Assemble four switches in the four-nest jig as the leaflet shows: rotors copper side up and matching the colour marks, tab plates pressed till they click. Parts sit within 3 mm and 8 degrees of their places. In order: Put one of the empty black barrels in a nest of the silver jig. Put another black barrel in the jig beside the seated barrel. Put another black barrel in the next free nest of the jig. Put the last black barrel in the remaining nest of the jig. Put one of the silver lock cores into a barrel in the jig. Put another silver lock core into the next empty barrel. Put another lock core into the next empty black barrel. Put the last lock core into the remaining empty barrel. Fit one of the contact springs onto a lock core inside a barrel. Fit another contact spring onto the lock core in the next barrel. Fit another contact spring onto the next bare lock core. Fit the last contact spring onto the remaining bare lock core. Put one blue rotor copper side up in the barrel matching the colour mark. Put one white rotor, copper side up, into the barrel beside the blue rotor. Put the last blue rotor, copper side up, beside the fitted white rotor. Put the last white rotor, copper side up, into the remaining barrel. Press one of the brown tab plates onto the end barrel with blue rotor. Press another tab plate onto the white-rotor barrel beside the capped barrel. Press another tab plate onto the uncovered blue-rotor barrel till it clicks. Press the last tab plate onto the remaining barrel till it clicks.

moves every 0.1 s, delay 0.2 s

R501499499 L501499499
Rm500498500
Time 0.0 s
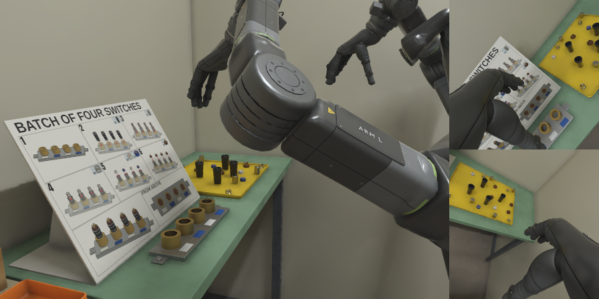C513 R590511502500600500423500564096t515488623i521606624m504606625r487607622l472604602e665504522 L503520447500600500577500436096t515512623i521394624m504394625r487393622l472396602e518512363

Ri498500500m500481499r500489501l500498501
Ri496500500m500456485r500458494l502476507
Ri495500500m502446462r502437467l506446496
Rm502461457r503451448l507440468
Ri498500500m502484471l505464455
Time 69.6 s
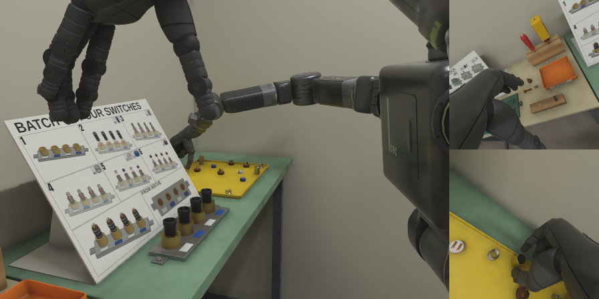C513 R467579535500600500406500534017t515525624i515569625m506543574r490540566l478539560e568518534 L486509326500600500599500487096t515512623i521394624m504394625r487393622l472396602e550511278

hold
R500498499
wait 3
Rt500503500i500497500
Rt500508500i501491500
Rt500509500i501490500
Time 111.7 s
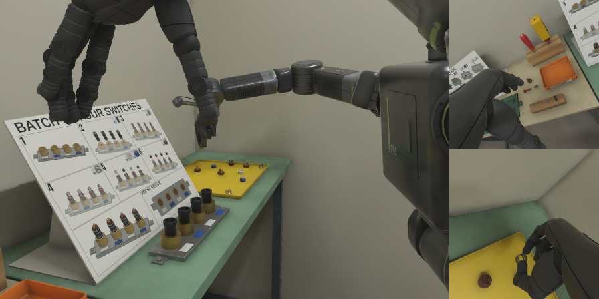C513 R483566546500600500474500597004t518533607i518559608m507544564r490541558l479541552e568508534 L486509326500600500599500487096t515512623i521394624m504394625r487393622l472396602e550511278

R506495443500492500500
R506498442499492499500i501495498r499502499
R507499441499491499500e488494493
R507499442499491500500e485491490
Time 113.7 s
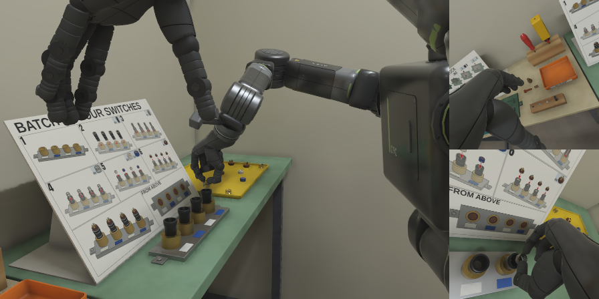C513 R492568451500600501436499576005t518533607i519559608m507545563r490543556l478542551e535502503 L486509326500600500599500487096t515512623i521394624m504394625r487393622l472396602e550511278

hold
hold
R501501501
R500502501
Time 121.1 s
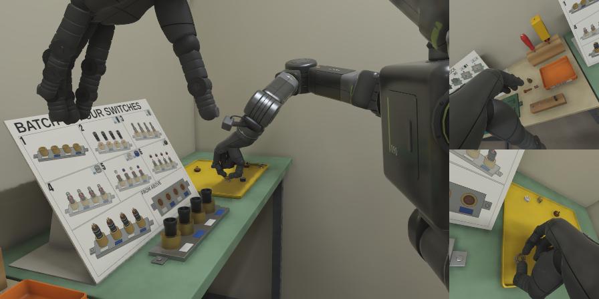C513 R504571480500600500430500571004t518532607i519558608m507544566r491540559l479540553e560506529 L486509326500600500599500487096t515512623i521394624m504394625r487393622l472396602e550511278

R487485464m500501498r499501499
R485490458
R484494454e463491459
R482498451500499500500r500501499e464494456
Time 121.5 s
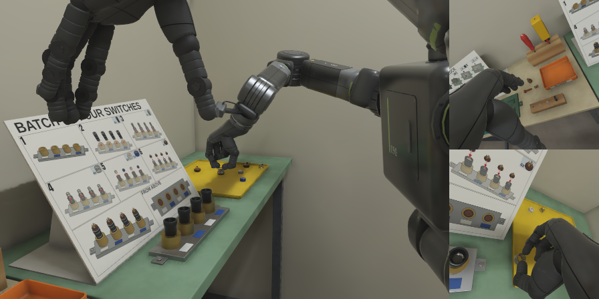C513 R499564467500600500430500571004t518532607i518558608m507545563r490542557l478542551e548501518 L486509326500600500599500487096t515512623i521394624m504394625r487393622l472396602e550511278

R482500450e466496452
R484503454
R487505460
R490508471
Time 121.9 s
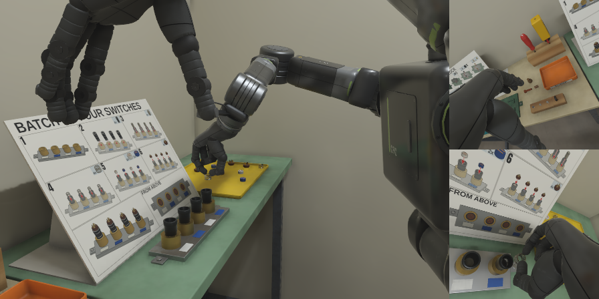C513 R492564448500600500429500570005t518532607i518558608m507545563r490542556l478542551e535499501 L486509326500600500599500487096t515512623i521394624m504394625r487393622l472396602e550511278

R494509482
R497507491
R499503497
hold
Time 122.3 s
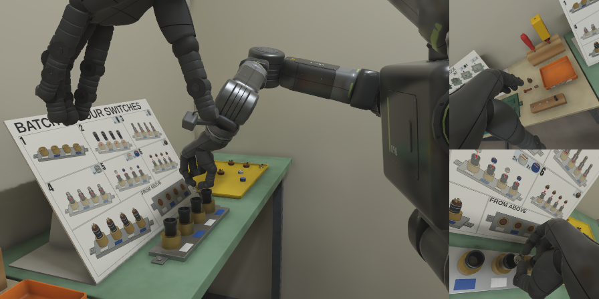C513 R488567437500600500429500570005t518532607i518558608m507545563r490542556l478542551e530502493 L486509326500600500599500487096t515512623i521394624m504394625r487393622l472396602e550511278

hold
R502500501
R501502502
R501503502
R501504502
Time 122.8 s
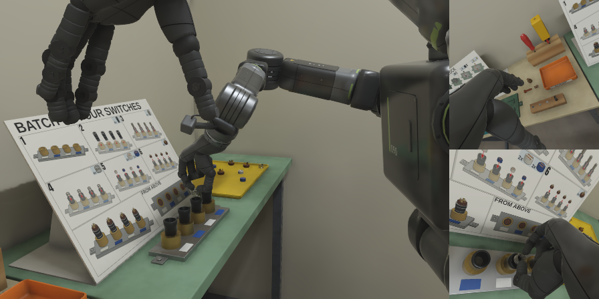C513 R487568437500600500429500570005t518532607i518558608m507545563r490542556l478542551e530502492 L486509326500600500599500487096t515512623i521394624m504394625r487393622l472396602e550511278

R501504502
R501504501
R501504501
R501504501
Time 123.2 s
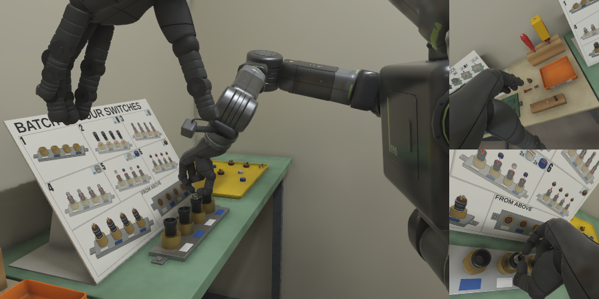C513 R487570437500600500429500570005t518532607i518558608m507545563r490542556l478542551e529504493 L486509326500600500599500487096t515512623i521394624m504394625r487393622l472396602e550511278

R501504501
hold
hold
hold
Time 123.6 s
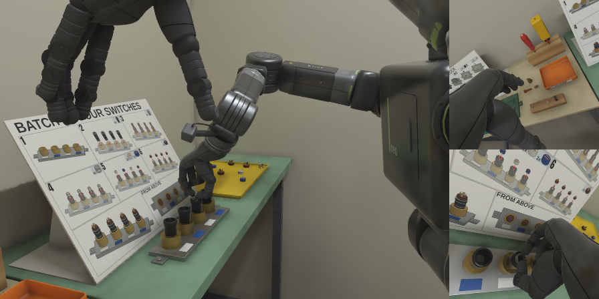C513 R487572437500600500429500570005t518532607i518558608m507545563r490542556l478542551e529505493 L486509326500600500599500487096t515512623i521394624m504394625r487393622l472396602e550511278

Ri501496497
Rt500501499i500498499
Rt500499500i500501500
Rt500498500i500501500
Rt500497500i500502500
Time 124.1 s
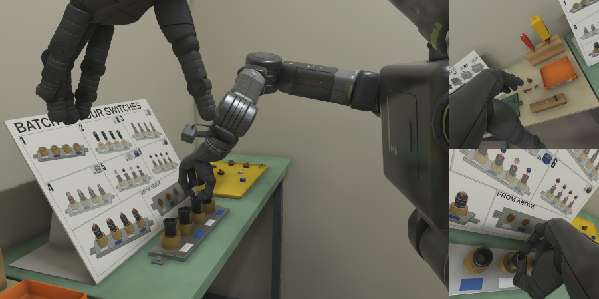C513 R487572437500600500429500570005t518532607i518559608m507545563r490542556l478542551e529505492 L486509326500600500599500487096t515512623i521394624m504394625r487393622l472396602e550511278

Rt500494500i499508500m500499504r500500503l500499503
Rt500496500m500498507r500499504
Rm500498507r500497504l501498506
R501498501m500500506r500499505
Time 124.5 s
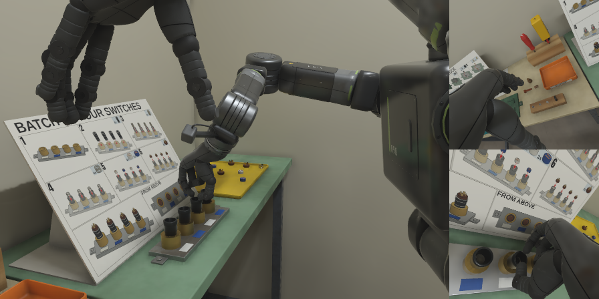C513 R487572437500600500429500570012t518527607i518564608m507544566r490542558l478541552e529505492 L486509326500600500599500487096t515512623i521394624m504394625r487393622l472396602e550511278

R501491502500499500500m499501504r500499504l500500503
R501482504500497500500i500500499r500501503l500500502e505488506
R503474513500492500500r500500502l500500502e512484518
R504472525500488501500m500500501r500500502e520484531
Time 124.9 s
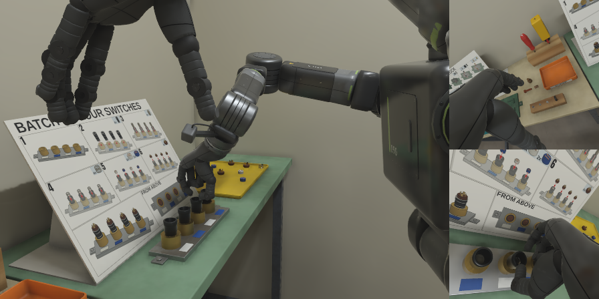C513 R487570437500600500428500570014t518526607i518567608m506543573r490540564l478540558e530503493 L486509326500600500599500487096t515512623i521394624m504394625r487393622l472396602e550511278

R506476539500484500500e530487545
R507484548500481500500
R507491550500480500500
R507496548500480500500
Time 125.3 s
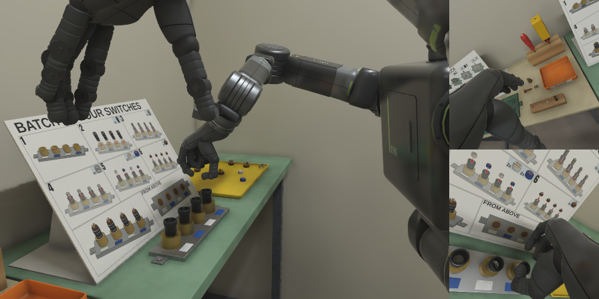C513 R489561448500600500417500556014t518526607i518567607m506544574r490540566l478539559e541498510 L486509326500600500599500487096t515512623i521394624m504394625r487393622l472396602e550510278

R505498545500480500500
R503499543500480500500
R500500543500479500500e545511533
R498499542500479500500
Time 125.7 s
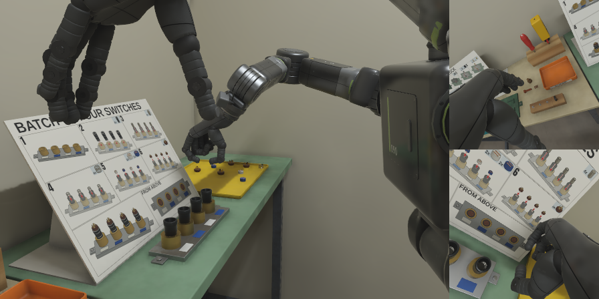C513 R491559467500600500405500531014t518526607i518567607m506543574r490540566l478539559e560503528 L486509326500600500599500487096t515512623i521394624m504394625r487393622l472396602e550511278

R495498541500480501500
R493499540500480501500
R490499539500479500500
R488499539500479500500
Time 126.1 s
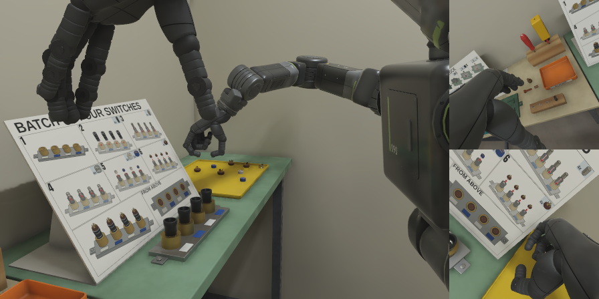C513 R490559483500600500400500504014t518526607i518567607m506544574r490540566l478539559e575507536 L486509326500600500599500487096t515512623i521394624m504394625r487393622l472396602e550510278

R485499538500479500500
R483499537500479500500
R480499537500479500500
R478500536501479500500
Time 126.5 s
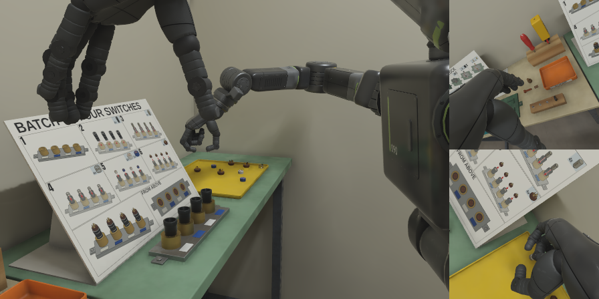C513 R485559498500600500403500475014t518526607i518567607m506544574r490540566l478539559e578510538 L486509326500600500599500487096t515512623i521394624m504394625r487393622l472396602e550510278

R475502535501480501500
R474506535500479501500e471506488
R475515534500479501500e465509484
R476524532501480501500
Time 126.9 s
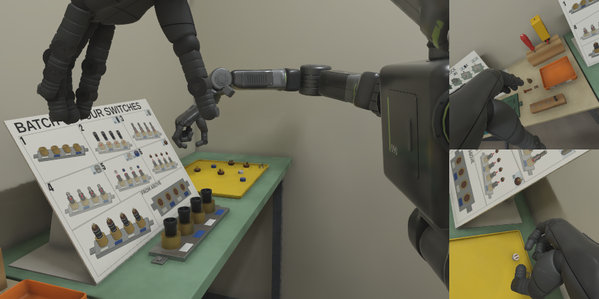C513 R475560512501600500414501450014t518526607i518567607m506543574r490540566l478539559e570512535 L486509326500600500599500487096t515512623i521394624m504394625r487393622l472396602e550511278

R482534525501482501500
R489541517500484500500
R495536510500489500500
R498526504501494501500
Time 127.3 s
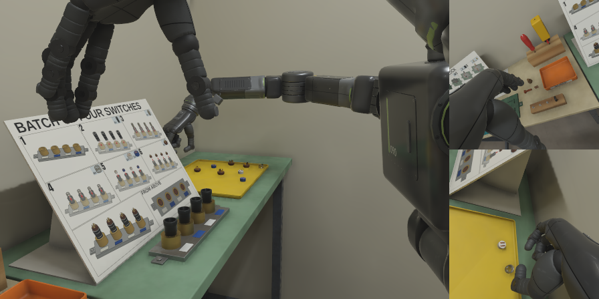C513 R467571524500600500430500429014t518526607i518567607m506544574r490540566l478539559e555520527 L486509326500600500599500487096t515512623i521394624m504394625r487393622l472396602e550511278

R500513501501498501500
hold
hold
hold
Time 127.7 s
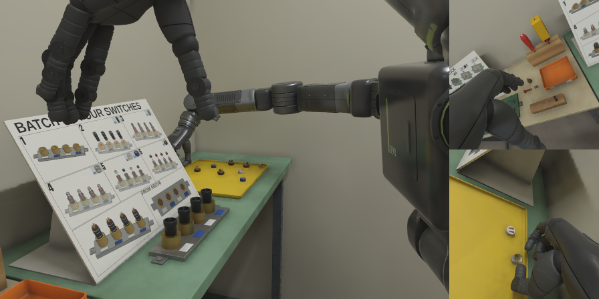C513 R466581525500600500436500423014t518526607i518567607m506544574r490540566l478539559e552524524 L486509326500600500599500487096t515512623i521394624m504394625r487393622l472396602e550511278

hold
hold
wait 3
R500503498
R499507498
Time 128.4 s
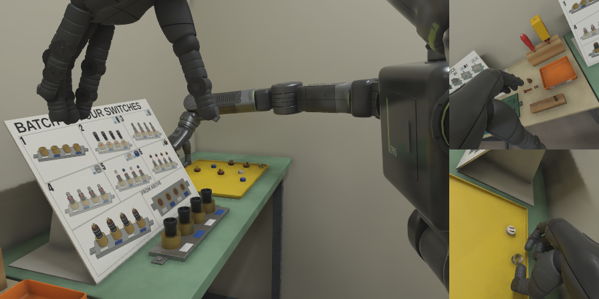C513 R466581525500600500436500424014t518526607i518567607m506544574r490540566l478539559e551524524 L486509326500600500599500487096t515512623i521394624m504394625r487393622l472396602e550511278

R499510498
R500508499
R501505500
hold
